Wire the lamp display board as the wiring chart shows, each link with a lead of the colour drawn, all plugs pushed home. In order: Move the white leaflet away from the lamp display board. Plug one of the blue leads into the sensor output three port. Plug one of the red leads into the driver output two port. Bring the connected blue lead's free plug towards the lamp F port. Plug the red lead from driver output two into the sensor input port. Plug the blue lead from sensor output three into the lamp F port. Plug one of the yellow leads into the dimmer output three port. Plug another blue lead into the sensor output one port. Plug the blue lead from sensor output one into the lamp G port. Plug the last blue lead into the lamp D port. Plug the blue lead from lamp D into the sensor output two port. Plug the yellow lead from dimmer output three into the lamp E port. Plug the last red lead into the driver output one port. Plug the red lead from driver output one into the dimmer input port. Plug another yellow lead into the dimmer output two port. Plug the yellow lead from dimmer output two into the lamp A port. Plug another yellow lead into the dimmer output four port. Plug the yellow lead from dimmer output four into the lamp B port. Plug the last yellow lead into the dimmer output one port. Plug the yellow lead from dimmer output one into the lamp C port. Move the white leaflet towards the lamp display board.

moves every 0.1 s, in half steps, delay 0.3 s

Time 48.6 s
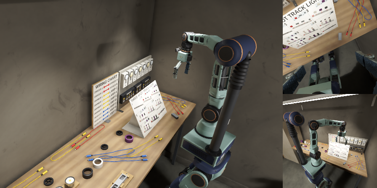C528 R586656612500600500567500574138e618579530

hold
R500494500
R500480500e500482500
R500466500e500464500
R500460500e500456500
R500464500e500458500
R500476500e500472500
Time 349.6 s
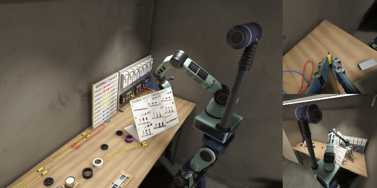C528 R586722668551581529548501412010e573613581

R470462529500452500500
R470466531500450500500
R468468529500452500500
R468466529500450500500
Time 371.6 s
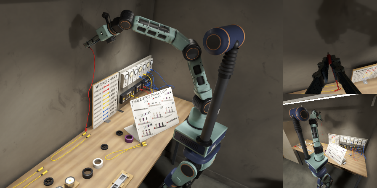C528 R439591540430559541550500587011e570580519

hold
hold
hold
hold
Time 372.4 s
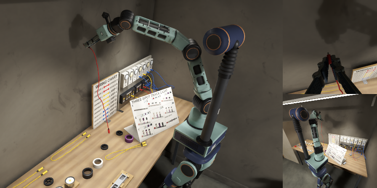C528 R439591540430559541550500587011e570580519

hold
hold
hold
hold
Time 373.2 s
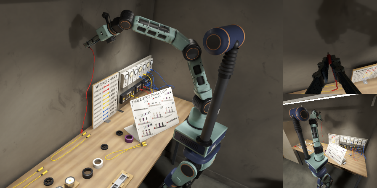C528 R439591540430559541550500587011e570580519

hold
hold
hold
hold
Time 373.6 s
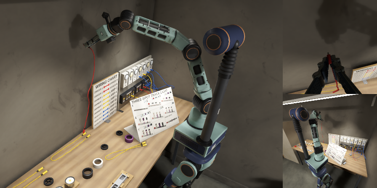C528 R439591540430559541550500587011e570580519

hold
hold
hold
hold
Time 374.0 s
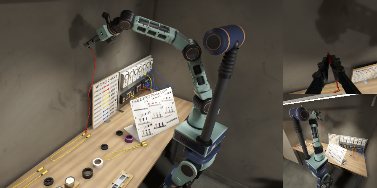C528 R439591540430559541550500587011e570580519

hold
hold
hold
hold
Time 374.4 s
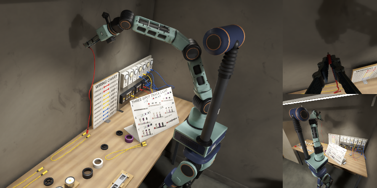C528 R439591540430559541550500587011e570580519

hold
hold
hold
hold
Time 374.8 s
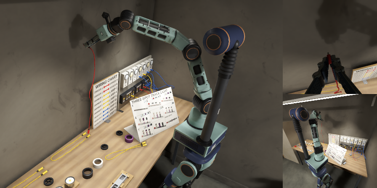C528 R439591540430559541550500587011e570580519

hold
hold
hold
hold
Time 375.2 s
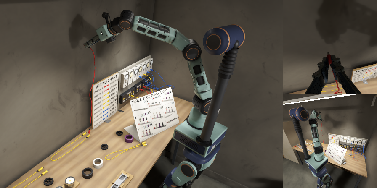C528 R439591540430559541550500587011e570580519

hold
hold
hold
hold
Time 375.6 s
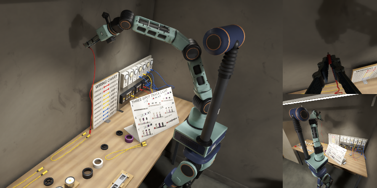C528 R439591540430559541550500587011e570580519

hold
hold
hold
hold
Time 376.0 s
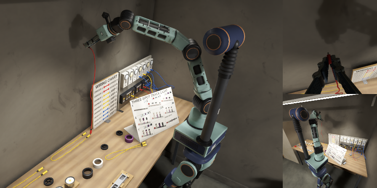C528 R439591540430559541550500587011e570580519

hold
hold
hold
hold
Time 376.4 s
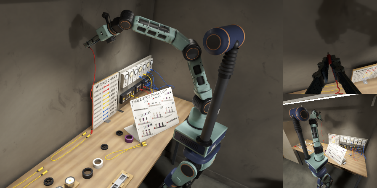C528 R439591540430559541550500587011e570580519

hold
hold
hold
hold
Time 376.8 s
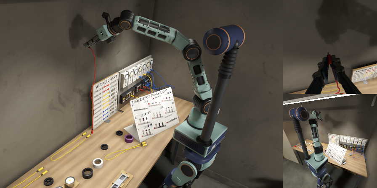C528 R439591540430559541550500587011e570580519

hold
hold
hold
hold
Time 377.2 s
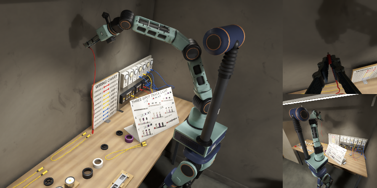C528 R439591540430559541550500587011e570580519

hold
hold
hold
hold
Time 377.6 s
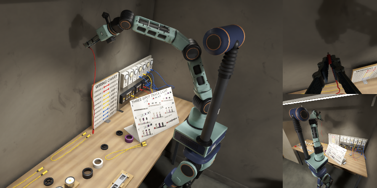C528 R439591540430559541550500587011e570580519

hold
hold
hold
hold
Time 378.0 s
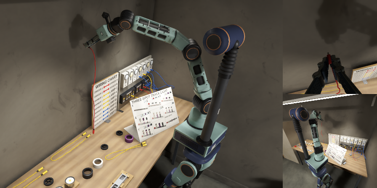C528 R439591540430559541550500587011e570580519

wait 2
B499499500
B496494500
B491485500
B486477500
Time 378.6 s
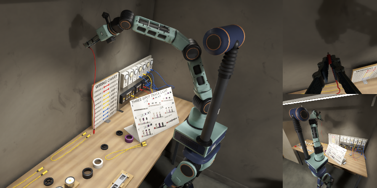C528 R439591540430559541550500587011e570580519

B482473500
B482472500
B484476500
B488481500
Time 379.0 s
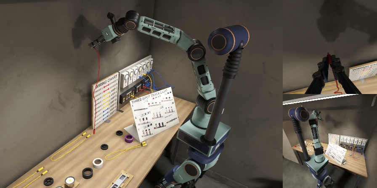C528 R447591543430559541550500586011e576580521

B493489500
hold
hold
hold
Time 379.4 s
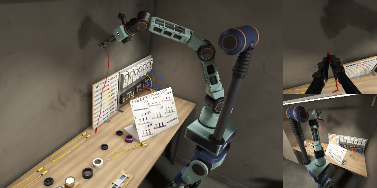C528 R459591546430559541550500587011e589580524

hold
hold
hold
hold
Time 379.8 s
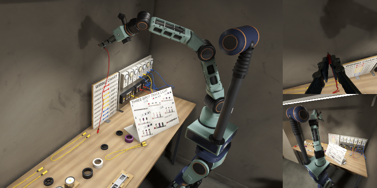C528 R458591545430559541550500587011e589580524

hold
hold
hold
hold
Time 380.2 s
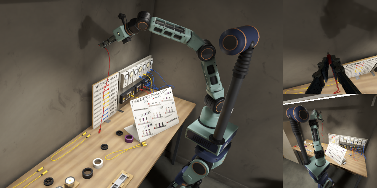C528 R458591546430559541550500587011e590580524

hold
hold
hold
hold
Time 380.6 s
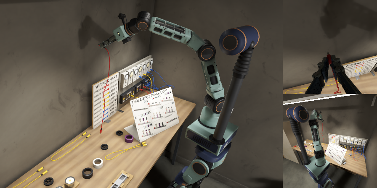C528 R458591546430559541550500587011e590580524

hold
hold
hold
hold
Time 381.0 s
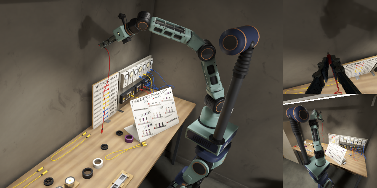C528 R458591546430559541550500587011e590580524

hold
hold
hold
hold
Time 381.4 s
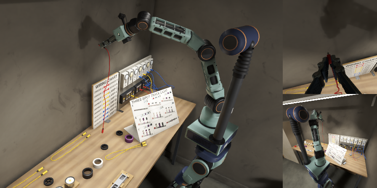C528 R458591546430559541550500587011e590580524

hold
hold
hold
hold
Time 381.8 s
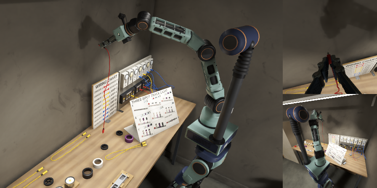C528 R458591546430559541550500587011e590580524

hold
hold
hold
hold
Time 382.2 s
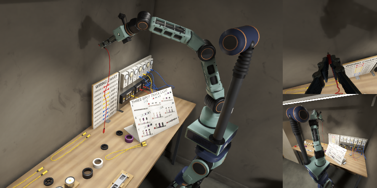C528 R458591546430559541550500587011e590580524

hold
hold
hold
hold
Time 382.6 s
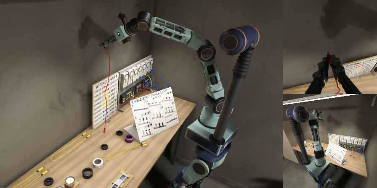C528 R458591546430559541550500587011e590580524

hold
hold
hold
hold
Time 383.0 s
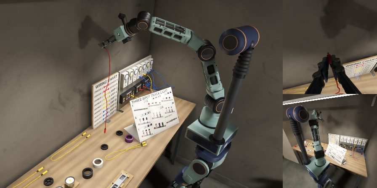C528 R458591546430559541550500587011e590580524

hold
hold
hold
hold
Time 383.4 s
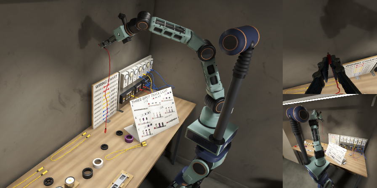C528 R458591546430559541550500587011e590580524

hold
hold
hold
hold
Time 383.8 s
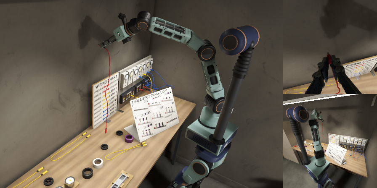C528 R458591546430559541550500587011e590580524

hold
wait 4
R503500507
R505500515
R508498524
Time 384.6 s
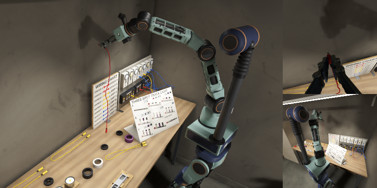C528 R458591546430559541550500587011e590580524

R510500531498500498500
R513502537
R516500544498500498500
R519498552498500498500
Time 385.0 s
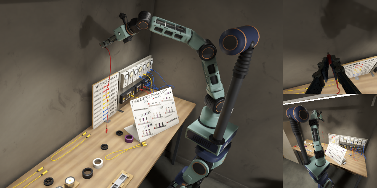C528 R460591549430559541550500587011e592579526

R521502559499500496500
R524506568499500496500
R527508574497500495500
R532512579497500495500
